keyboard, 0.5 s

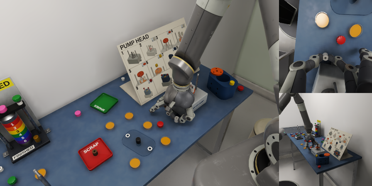R 113 664 559, -2 100 2, -79 -3 61, 12, tips 0 -19 175, 30 109 169, 0 17 177, -30 111 168. Base. Camera 703, -5 68 74, 100 7 0

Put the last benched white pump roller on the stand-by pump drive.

> d31 r101 w10 e6 x12 thumb 0 -3 2 index 0 -11 6 middle 0 3 2 ring 0 -9 6
